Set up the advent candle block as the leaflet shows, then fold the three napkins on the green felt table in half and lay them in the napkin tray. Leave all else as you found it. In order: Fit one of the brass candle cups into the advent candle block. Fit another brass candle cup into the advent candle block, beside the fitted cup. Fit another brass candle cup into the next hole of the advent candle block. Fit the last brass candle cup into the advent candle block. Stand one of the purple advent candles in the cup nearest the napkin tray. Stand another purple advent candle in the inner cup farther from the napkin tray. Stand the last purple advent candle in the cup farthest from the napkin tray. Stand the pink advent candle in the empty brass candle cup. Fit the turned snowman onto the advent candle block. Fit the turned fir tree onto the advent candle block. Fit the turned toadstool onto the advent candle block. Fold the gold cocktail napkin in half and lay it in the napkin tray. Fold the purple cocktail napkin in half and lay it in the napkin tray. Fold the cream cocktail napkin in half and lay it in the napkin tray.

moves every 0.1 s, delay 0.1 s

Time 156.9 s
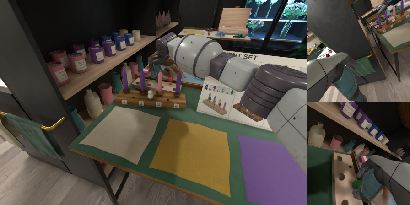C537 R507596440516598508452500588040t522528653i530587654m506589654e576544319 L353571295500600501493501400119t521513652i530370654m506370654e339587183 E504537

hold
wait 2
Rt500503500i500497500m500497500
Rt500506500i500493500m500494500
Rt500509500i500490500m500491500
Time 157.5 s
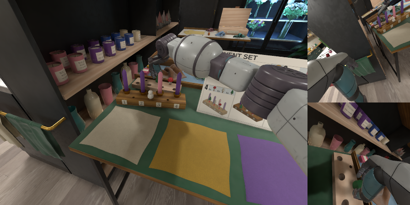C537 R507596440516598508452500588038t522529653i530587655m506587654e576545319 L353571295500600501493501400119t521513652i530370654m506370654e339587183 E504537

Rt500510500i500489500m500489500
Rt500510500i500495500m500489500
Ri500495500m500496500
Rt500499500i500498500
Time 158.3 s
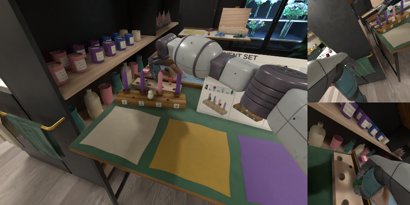C537 R507596440515598508452500588016t521539653i530575654m506575654e576544319 L353571295500600501493501400119t521513652i530370654m506370654e339587183 E504537

hold
hold
Ri499494498m500497499
Rt501510498i499492498m500496499
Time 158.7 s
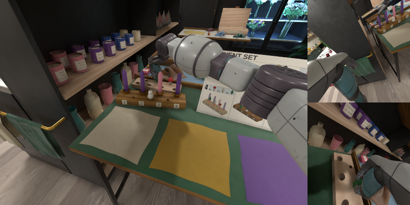C537 R507596440515598508452500588016t521539653i530575655m506575654e576544319 L353571295500600501493501400119t521513652i530370654m506370654e339587183 E504537

R500499500t501510497
R500493500t501511497
R500484500
R501473500t501511497i500492497
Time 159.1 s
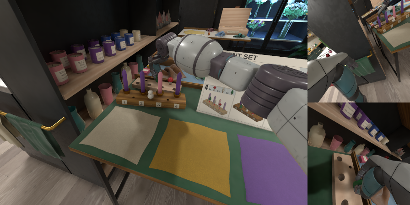C537 R507594440515598508452500588015t521539653i530575655m505575654e576544319 L353571295500600501493501400119t521513652i530370654m506370654e339587182 E504537

R501467499m501496498e501482500
R502461496t501511497m501495498e506477498
R503458492e508478498
R504458488e511479497
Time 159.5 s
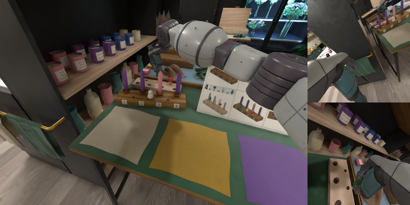C537 R507580439515598509452500588014t521540653i530573654m506575654e577537319 L353571295500600501493501400119t521513652i530370654m506370654e339587182 E504537

R503460487e511480496
R500467488e508483497
R493473488500498500500t501512497e503487499
R485478486499496500500e501490498
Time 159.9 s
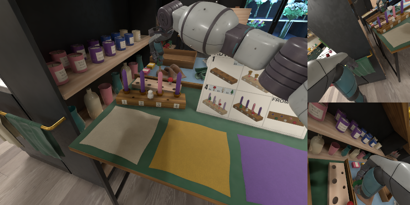C537 R508565434515598509452500588014t521540653i530573654m506575655e581529317 L353570295500600501493501400119t521513652i530370654m506370654e339587183 E504537

R478479481499493500500e499490499
R472481476499490500500e499493499
R468481472500488500500e500494499
R466485469500486500500t501513497i499493498m500494498e498497501
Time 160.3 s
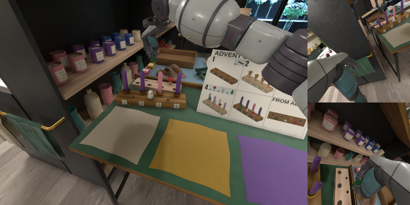C537 R500557427514598510444500583014t521540653i530573654m506575655e581526317 L353571295500600501493501400119t521513652i530370654m506370654e339587183 E504537

R464486469500484500500e499497499
R465489469499484501500
R467492470499484501500
R472495473499484500500
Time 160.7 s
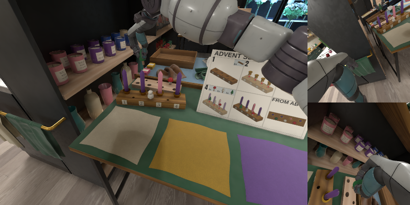C537 R486552415512598513428499569014t522540653i530574655m505575655e581524317 L353571295500600501493501400119t521513652i530370654m506370654e339587183 E504537

R477497475499484500500
R484501475499483501500
R489504472499483502500e509510499
R495508471498482502500t501511496m501494497
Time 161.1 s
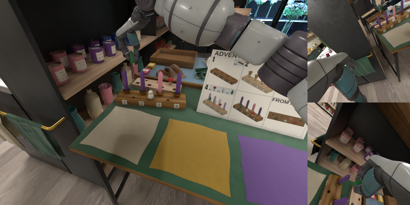C537 R475550403508598516413499548014t522540653i530574655m505575655e580527317 L353571295500600501493501400119t521513652i530370654m506370654e339587183 E504537

R498510469498482502500
R501512471498482502500
R502514475498483502500
R503516482498485502500
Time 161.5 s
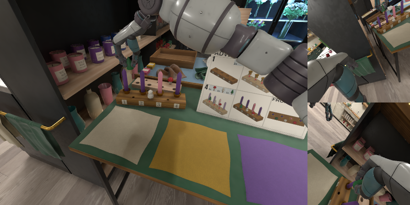C537 R474554391501599516403497525014t522540653i530573654m506575655e585533316 L353570295500600501493501400119t521513652i530370654m506370654e339587183 E504537

R503520489498487501500e505516498
R502527497499489501500e502517499
R500534502499491500500
R501542506499493500500
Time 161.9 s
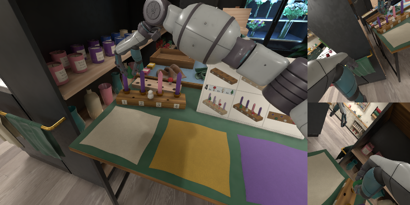C537 R474563387497599515400495508014t522540653i530573654m506575655e588540316 L353571295500600501493501400119t521513652i530370654m506370654e339587183 E504537

R501544508499495500500
R502540509
R502532509e498514499
R501523507
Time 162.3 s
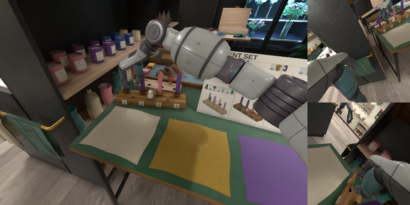C537 R475578389496599513400496502014t522540653i530573654m506575655e586551315 L353571295500600501493501400119t521513652i530370654m506370654e339587182 E504537

R501517506
R500510504
hold
hold
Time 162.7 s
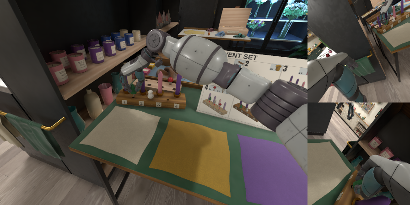C537 R475586392496599513400496502014t522540653i530573654m506575655e585554315 L353571295500600501493501400119t521513652i530370654m506370654e339587182 E504537

R500499499
hold
hold
R499501500499500500500
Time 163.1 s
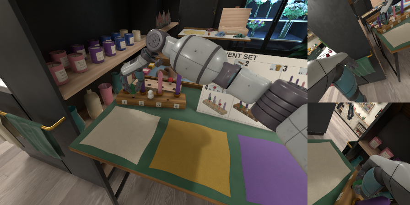C537 R475586392496599513400496502014t522540653i530573654m506575655e585554315 L353571295500600501493501400119t521513652i530370654m506370654e339587183 E504537

R499501500498500501500
R498501500497500501500
R499501500
Rt500512497m501494497
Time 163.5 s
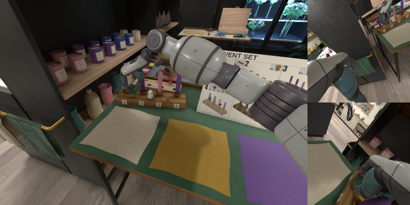C537 R474586392495599511400495502014t522540653i530573654m506575655e584554315 L353571295500600501493501400119t521513652i530370654m506370654e339587183 E504537

hold
hold
R500501500
R500502500
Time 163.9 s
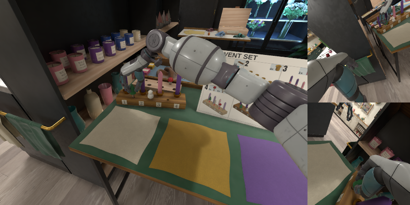C537 R474586392495599510400495502014t521540653i530573654m506575654e584554315 L353571295500600501493501400119t521513652i530370654m506370654e339587183 E504537

R500504500
R500505500
R500506500
R500507500
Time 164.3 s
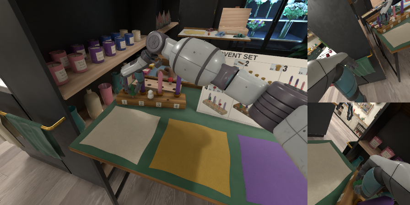C537 R474587392495599510400495502014t521540653i530573654m506575654e584555315 L353571295500600501493501400119t521513652i530370654m506370654e339587183 E504537

R500507500
R500507500
R500506500
R500505500
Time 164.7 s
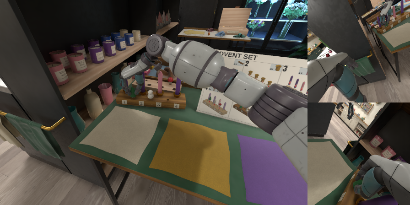C537 R474591392495599510400495502014t521540653i530573654m506575654e584557315 L353571295500600501493501400119t521513652i530370654m506370654e339587183 E504537

R500504500
hold
R500501500
hold
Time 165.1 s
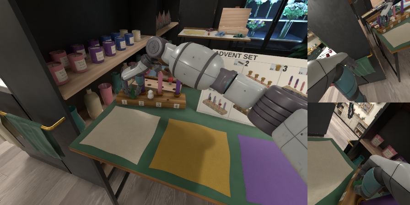C537 R474592392495599511400495502014t521540653i530573654m506575654e584558315 L353571295500600501493501400119t521513652i530370654m506370654e339587183 E504537

hold
Rt500506498i500497499m500496498
Rt501500500i500499500m500499500
Rt500499500i500501500m500501500
hold
Rt500499500i500501500m500502500
Ri500502500m500502500
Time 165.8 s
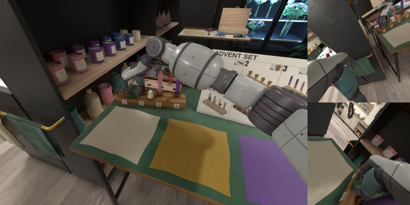C537 R474592392495599510400495502017t521538653i530574655m506576655e584558315 L353571295500600501493501400119t521513652i530370654m506370654e339587183 E504537

Rt500495500i500506500m500506500
Rt500491500i500511500m500508500
Rt500493500
Rt500497500
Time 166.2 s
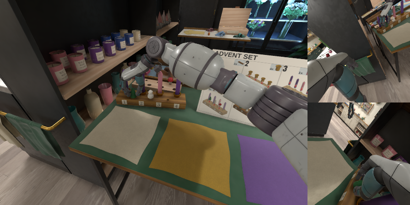C537 R474592392495599510400495502028t521533653i530580655m506582655e584558315 L353571295500600501493501400119t521513652i530370654m506370654e339587183 E504537

hold
hold
hold
hold
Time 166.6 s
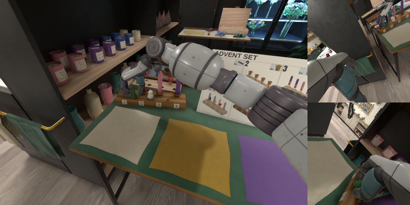C537 R474592392495599510400495502035t521530653i530586655m506585655e584558315 L353571295500600501493501400119t521513652i530370654m506370654e339587183 E504537

hold
hold
hold
hold
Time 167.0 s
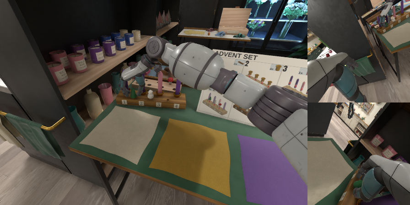C537 R474592392495599510400495502035t521530653i530586655m506585655e584558315 L353571295500600501493501400119t521513652i530370654m506370654e339587183 E504537

hold
hold
hold
hold
